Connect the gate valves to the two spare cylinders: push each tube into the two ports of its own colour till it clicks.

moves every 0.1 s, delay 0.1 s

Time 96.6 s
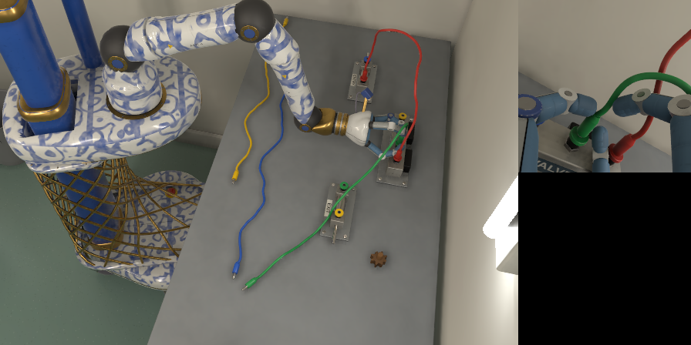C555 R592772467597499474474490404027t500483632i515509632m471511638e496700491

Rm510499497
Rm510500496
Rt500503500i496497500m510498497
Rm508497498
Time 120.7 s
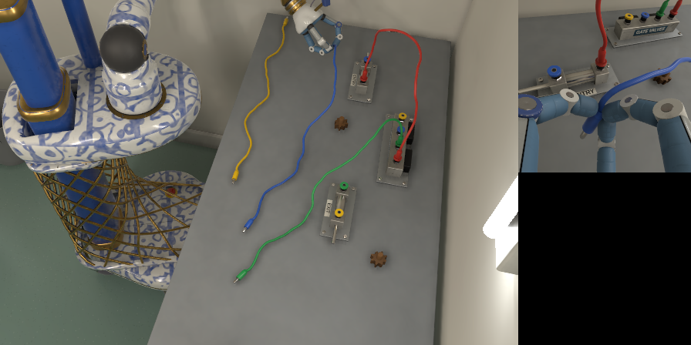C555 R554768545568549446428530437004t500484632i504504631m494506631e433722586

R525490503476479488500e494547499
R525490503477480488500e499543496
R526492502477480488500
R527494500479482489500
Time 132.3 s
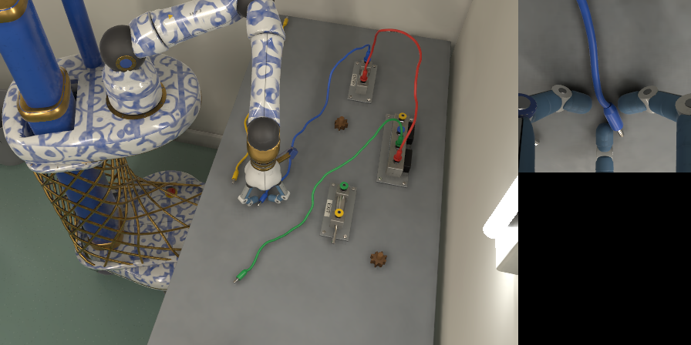C555 R502796438501600500509500400027t500479633i519511633m481511633e497702512

Rt500503500i496497500m504497500
Rt500503500i496498500m504498500
Rt500503500i500501500m504498500
Rt500504500m504498500
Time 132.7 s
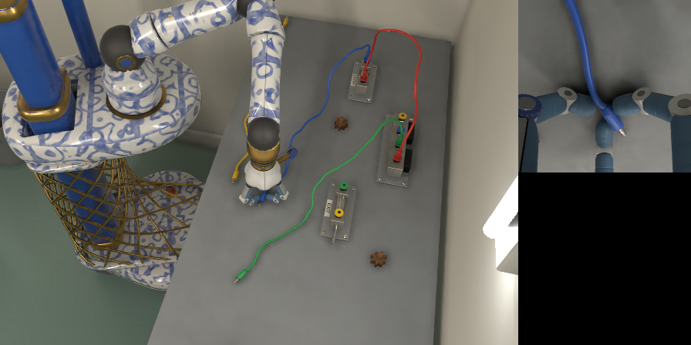C555 R502796438501600500509500400019t500483633i515508633m485508633e497702512

Rt500504500m505498500
Rt500504500
Rt500504500m504498500
Rt500504500m504498500
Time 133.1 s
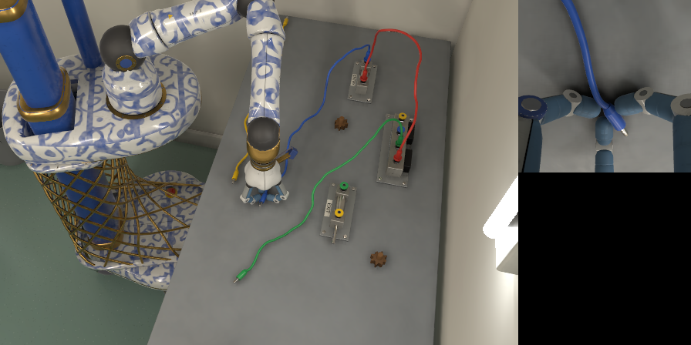C555 R502796438501600500509500400014t500487632i517510632m488506632e497702512

Rt500504500m504498500
Rt500504500m505498500
Rt500504500m505498500
Rt500505500m505498500
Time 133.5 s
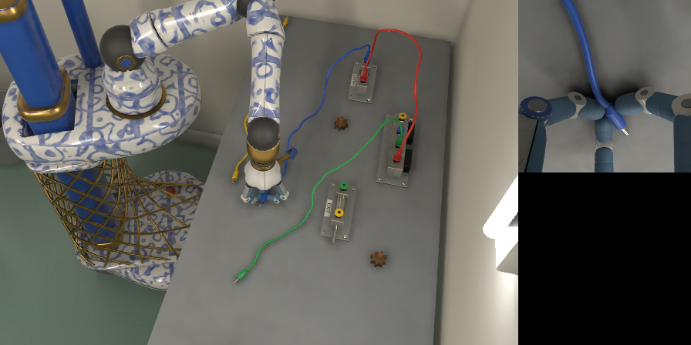C555 R501796438501600500509500400010t500492633i518510633m491504633e497702512

Rt500499500i500499500m505498500
Rm505498500
Rm506497499
hold
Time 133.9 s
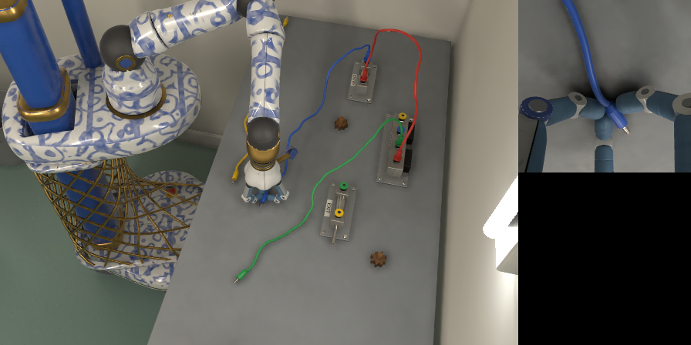C555 R501796438501600500509500400009t500491633i519510633m493503633e497702512

Rm506498499
Rt500503498i495498498m505498497
Rt500509494i487494492m512494490
Rt500514489i481490486m518491482
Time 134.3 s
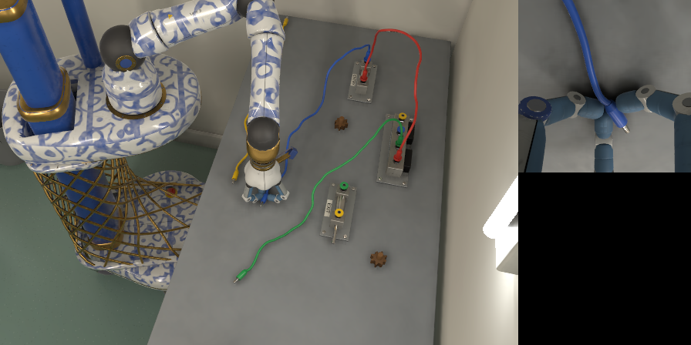C555 R501796438501600500509500400008t500490633i519510633m495502633e497702512

Rt500515488i480490485m520490481
hold
Rt500513490i482491487
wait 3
R500495500
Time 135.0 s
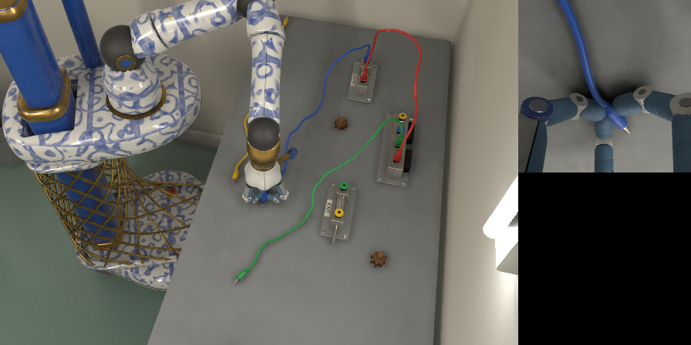C555 R502797438501600500509500400005t500493632i517508631m495502632e497702512

R500488500500499500500
R501481501500497499500
R503476502499495499500
R507474504498489497500
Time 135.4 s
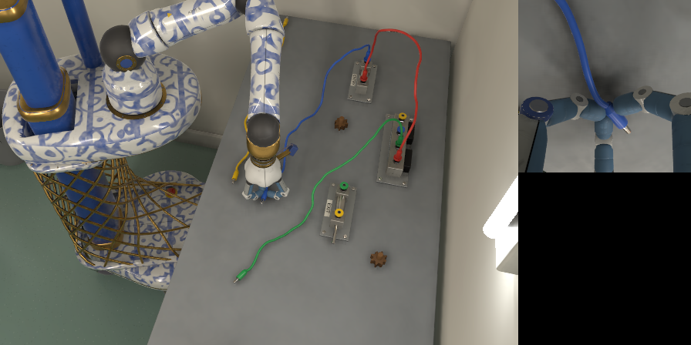C555 R502792438501600500511500401005t500493632i517508631m495502632e496699513

R511477506498482495500
R515484509496474492500e489483511
R518490510495469491500
R519493512493467491500
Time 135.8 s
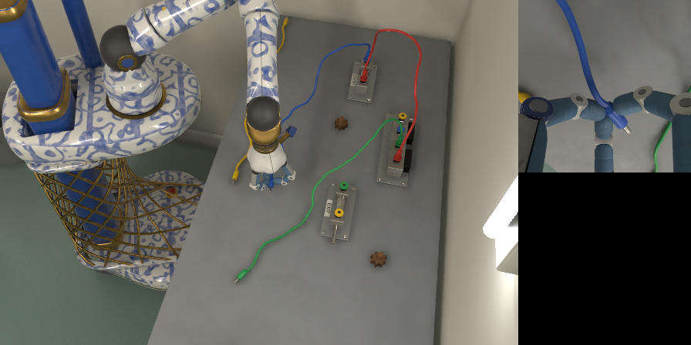C555 R506783441509600497535494406005t500493632i517508631m495502632e491691518

R519494512492467491500
R520495512490467491500
R520495512489467491500e489488509
R519494511488468492500e490490509
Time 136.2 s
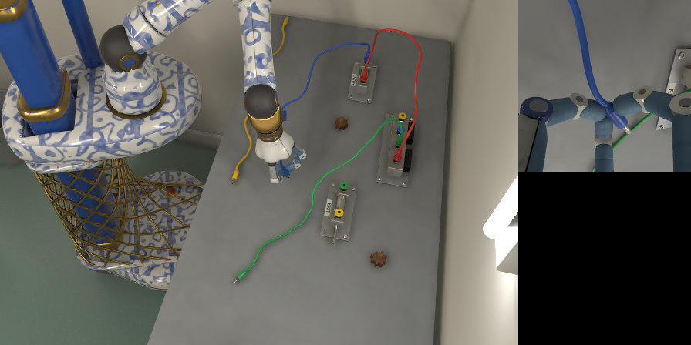C555 R515780445524597493572477435005t500493632i517508631m495502632e486684522

R519494512487468492500e491491509
R520494512485468492500
R519495511484469493500
R520494512483469493500e495500512
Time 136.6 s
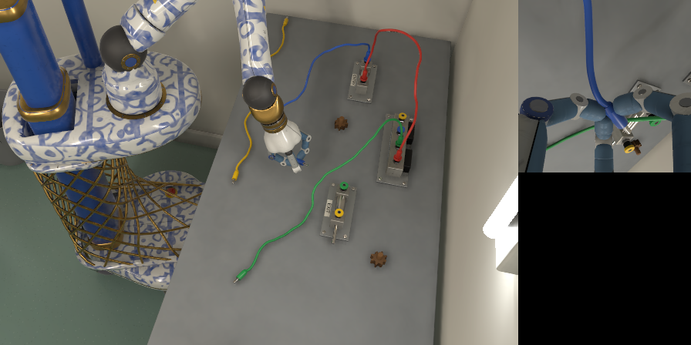C555 R524778450539591489589459479005t500493632i517508631m495502632e482680526

R520495512482470494500e497505515
R520495512480471494500e498508517
R519494511479472494500e500512519
R519494511478472494500e502517521
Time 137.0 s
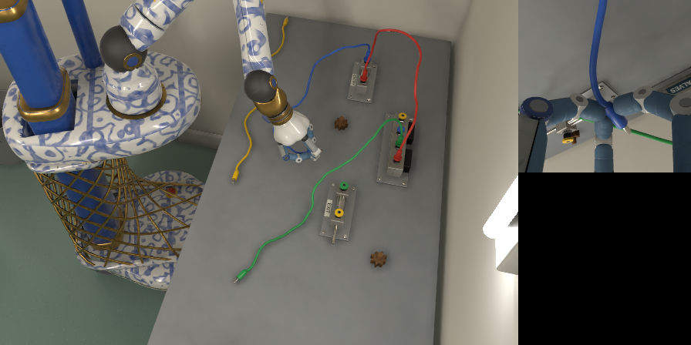C555 R533775455553584485583453530005t500493632i517508631m495502632e481682531

R520495512477473494500e503522522
R520495512476474494500e502525524
R519495511475475495500e503532524
R519495511474476495500e502535526
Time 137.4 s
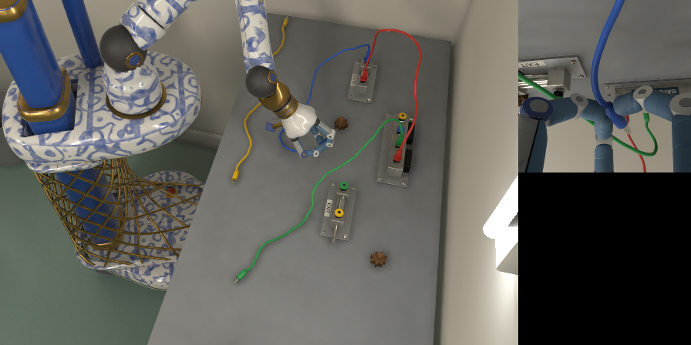C555 R542773460565574482559466573005t500493632i517508631m495502632e482690541

R520495511474477495500e501537526
R520495511473478495500e500542524
R520495511472479495500e498545524
R520496512470480496500e496548521
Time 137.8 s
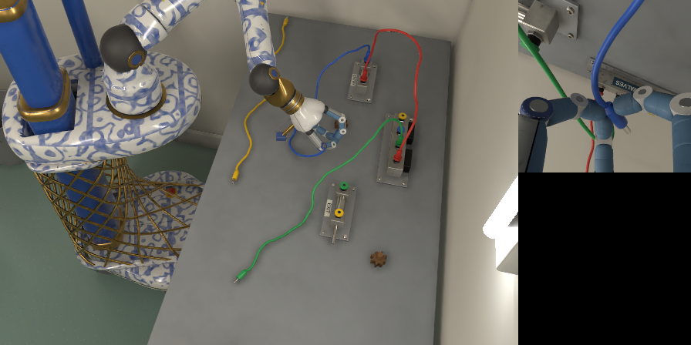C555 R550770464576562479529496596005t500493632i517508631m495502632e483706551

R520495511470481496500e495551518
R520495511469483496500e492555516
R520495511468484496500
R519495511468485496500
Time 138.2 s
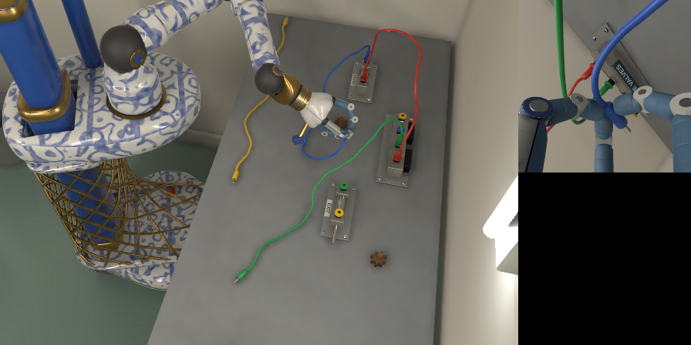C555 R559768469584548477503539592005t500493632i517508631m495502632e480727559

R520495510468486496500
R520495511467488496500e488542502
R520496511467489496500e490526502
R520496511466490497500e492518502
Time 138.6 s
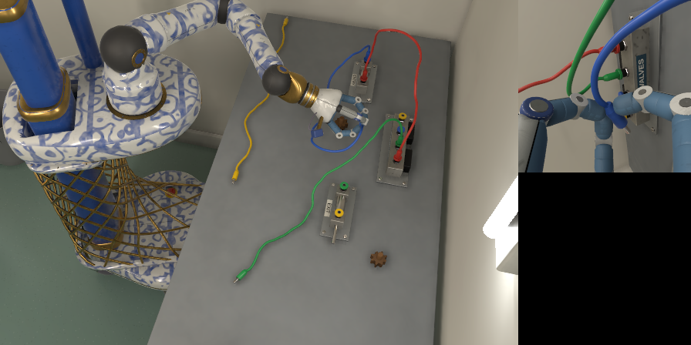C555 R568765474591533475489577563005t500493632i517508631m495502632e476747562

R520496511465491497500e493518500
R520495512465493497500e493519499
R520495511465494497500e494520497
R521496510466496497500e496520495
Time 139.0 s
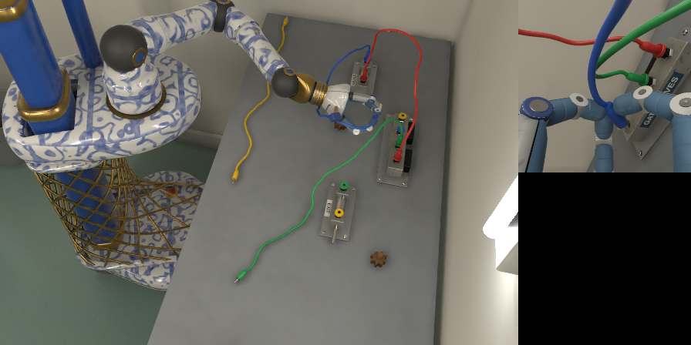C555 R577763479595517474487598517005t500493632i517508631m495502632e473754562

R522497508467497497500e498521492
R524501506472498498500e502520488
R525505503479498498500e505519484
R523510500487499499500e508512485
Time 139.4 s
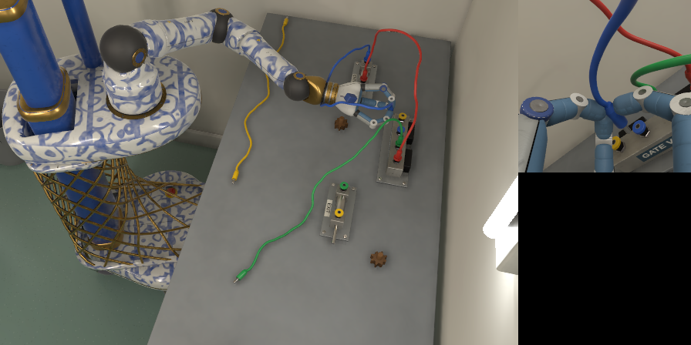C555 R586761482596503474489595471005t500493632i517508631m495502632e472762559

R519513498493500500500e510505487
R513511498e508500492
R507508499e505498496
R502504499e503498498
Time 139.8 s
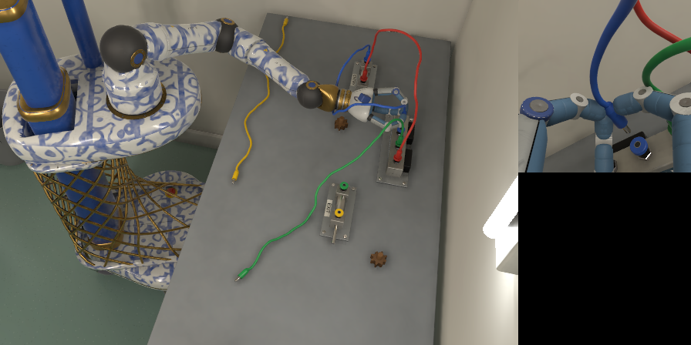C555 R595766482597499474490590458005t500493632i517508631m495502632e476765554

Re501499499
hold
hold
hold
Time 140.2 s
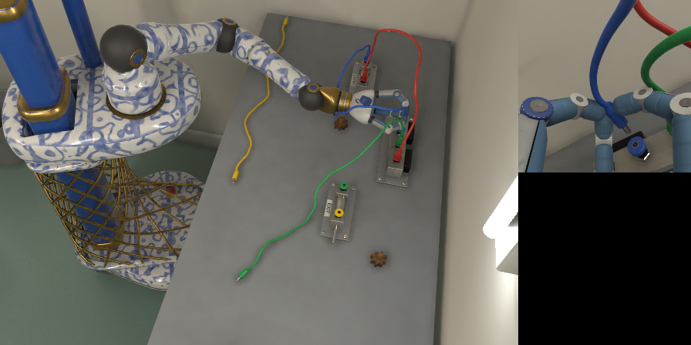C555 R595767481597499474490591459005t500493632i517508631m495502632e476764553

hold
R500507502500499501500e502496501
R501513504499499502500e502494502
R501512503e502493502
R500508501e502494501
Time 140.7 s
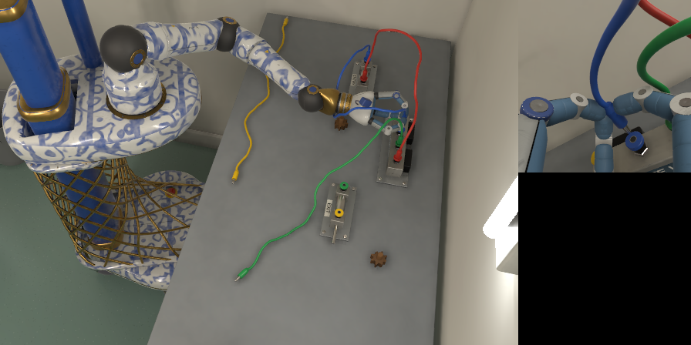C555 R595770482597500475489590458005t500493632i517508631m495502632e477763554

R500507500500500501500e502496500
R500507500e502497500
R500505500
hold
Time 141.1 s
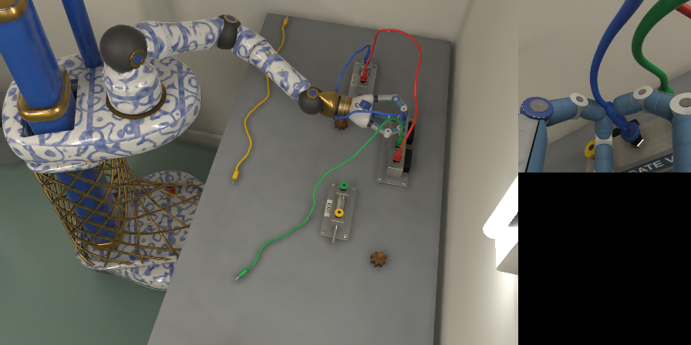C555 R596773483597501475488590458005t500493632i517508631m495502632e477761554

Rm519490482
hold
Rt500516487i478490483m522488477
R500503499t500522479i470485471m529484463e501498500
R500505499t500524477i469484468m530484460e502498499
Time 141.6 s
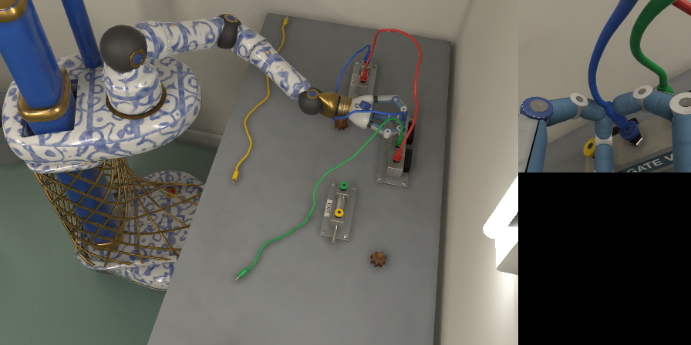C555 R596773483597501475488590458005t500493632i517508631m495502632e477761554

R500508500e502498499
R500510500m530484460e502498499
R500511499t500524477e502498499
R500512499e502500498
